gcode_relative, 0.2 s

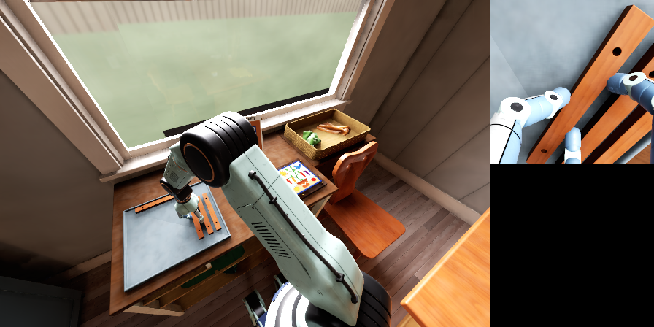R 459 216 25, 0 0 -100, -1 -100 0, 50, tips 0 -11 148, 37 23 146, -38 22 147. Base. Camera 45 172 717, 61 -33 -72, -48 -88 0

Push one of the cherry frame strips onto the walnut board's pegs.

G91 G1 X0.0 Y0.0 Z0.0 A0.0 B0.0 C0.0 S34.7
